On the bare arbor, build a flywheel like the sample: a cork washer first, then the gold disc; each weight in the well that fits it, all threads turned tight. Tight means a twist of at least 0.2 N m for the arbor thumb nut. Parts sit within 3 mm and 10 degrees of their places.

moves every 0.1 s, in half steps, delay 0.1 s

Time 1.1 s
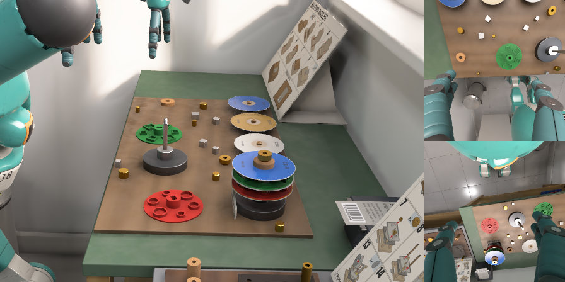C526 R443567482501600501508499600126t500425646i512574647m488574647e453537413 L470588568500600500493500400126t500575645i512426647m488426647e412540615

hold
B501497500
B505490500
B509482500
B512476500
B512476500
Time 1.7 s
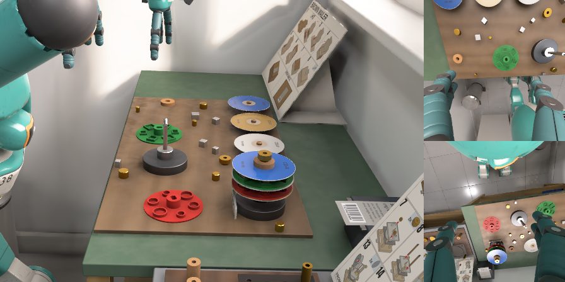C526 R445567477501600501508499600126t500425646i512574647m488574647e454537409 L472588563501600499493499400126t500575645i512426647m488426647e414540611

B510481500
B505489500
hold
hold
hold
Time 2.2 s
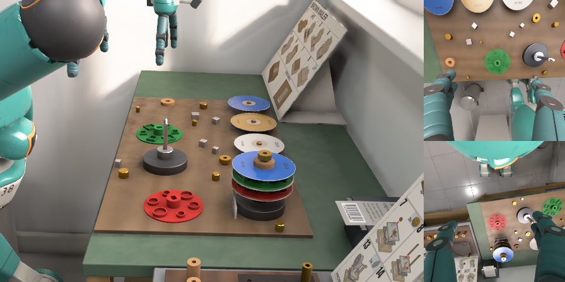C526 R448567469501600501508499600126t500425646i512574647m488574647e458537400 L475588555501600500493500400126t500575645i512426647m488426647e417540602

hold
hold
hold
hold
hold
L501500502
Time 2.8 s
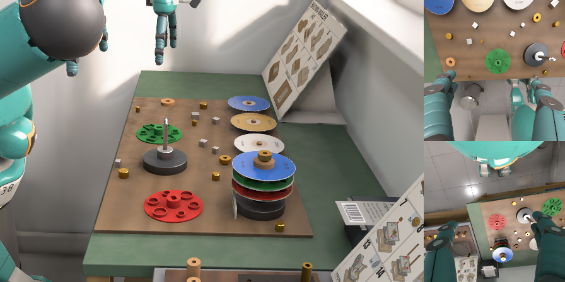C526 R448567469501600501508499600126t500425646i512574647m488574647e458537400 L475588555501600500493500400126t500575645i512426647m488426647e417540602

L502500508500498500500
L506502515e494498500
L509502523502496499500e491492498
L509502531502494499500e487494499
L509502539502494499500e486496502
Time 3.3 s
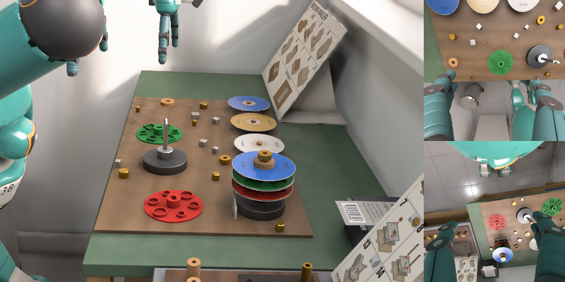C526 R448567469501600501508499600126t500425646i512574647m488574647e458537400 L476588559501600500495500400126t500575645i512426647m488426647e416540602

L511502545504492499500e484498502
L510502551504492499500e482496503
L508504558502490499500e478498504
L506504563502490499500e476498505
L500506566502490499500e476500505
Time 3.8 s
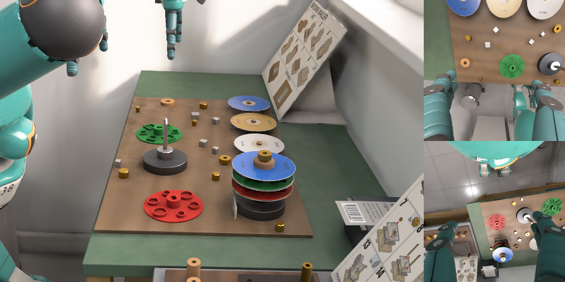C526 R448567469501600501508499600126t500425646i512574647m488574647e458537400 L479589575501600502504502400126t500575645i512426647m488426647e410539604

L499508569502490499500
L495510568500488500500
L492510565500488500500e477506507
L489512562500490500500e478512510
L487514558499492502500e480510510
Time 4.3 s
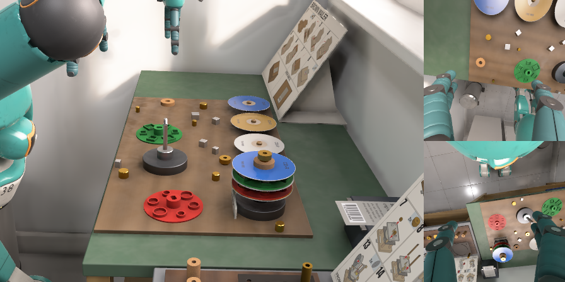C526 R448567469501600501508499600126t500425646i512574647m488574647e458537400 L477591591501600502513502401126t500575645i512426647m488426647e405540605

L488514551499492502500e483508507
L487512541498492501500e485508506
L488512532e485508504
L491508526500496500500e490506503
L494506516e497504503
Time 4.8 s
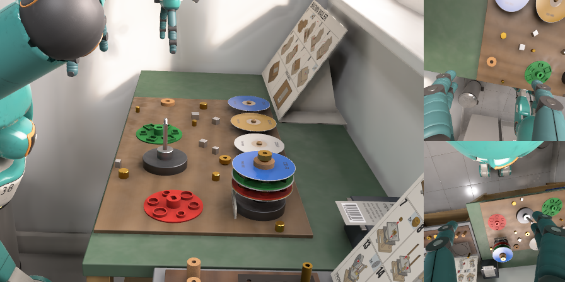C526 R448567469501600501508499600126t500425646i512574647m488574647e458537400 L474595603500600500520500402126t500575645i512426647m488426647e399543607

L496502507
hold
hold
hold
L500516500t500496500i500504500m500504500
L500536500t500488500i500512500m500512500
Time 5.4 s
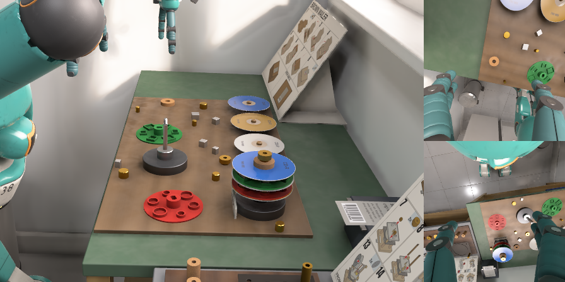C526 R448567469501600501508499600126t500425646i512574647m488574647e458537400 L473595604500600500520500402126t500575645i512426647m488426647e399543607

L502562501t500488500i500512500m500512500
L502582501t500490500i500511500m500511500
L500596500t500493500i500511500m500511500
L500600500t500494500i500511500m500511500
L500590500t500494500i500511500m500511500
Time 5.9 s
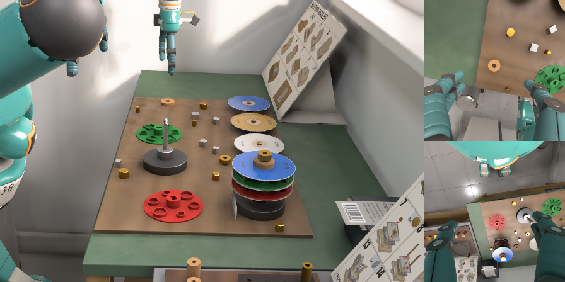C526 R448567469501600501508499600126t500425646i512574647m488574647e458537400 L474613604500600500520500402102t500561646i512442647m488442647e400543608

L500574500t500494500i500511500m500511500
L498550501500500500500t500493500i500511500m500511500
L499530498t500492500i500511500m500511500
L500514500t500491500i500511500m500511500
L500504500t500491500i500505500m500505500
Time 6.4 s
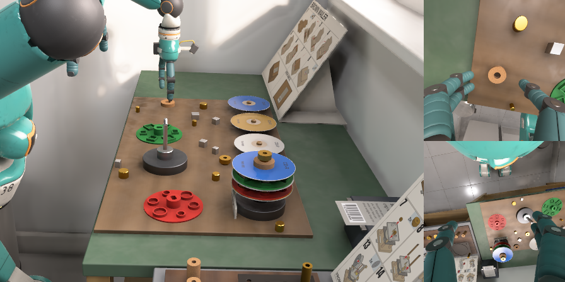C526 R448567469501600501508499600126t500425646i512574647m488574647e458537400 L474630604500600500520500402073t500550646i512460647m488460647e404546609

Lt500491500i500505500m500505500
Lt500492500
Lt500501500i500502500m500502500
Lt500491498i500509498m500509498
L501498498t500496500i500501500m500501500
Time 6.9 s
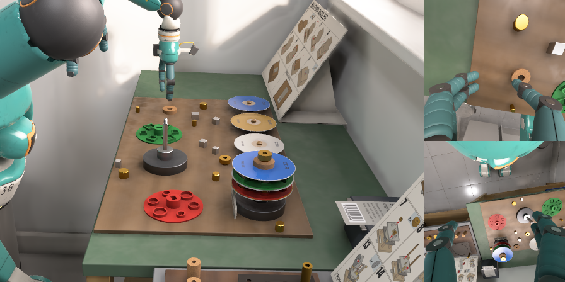C526 R448567469501600501508499600126t500425646i512574647m488574647e458537400 L474631604500600500520500402057t500540646i512465647m488465647e404546609

L504494484t500491499i500505499m500505499
L506490469t500499500i500497500m500497500
L508494450i500497500m500497500
L511500438
L510506449
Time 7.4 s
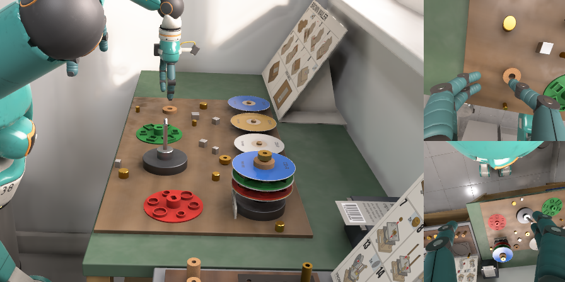C526 R448567469501600501508499600126t500425646i512574647m488574647e458537400 L475629598500600500520500402049t500534645i512468646m488468646e405547609

L505508467
L502506485
L501502496499500498500
L500500500
hold
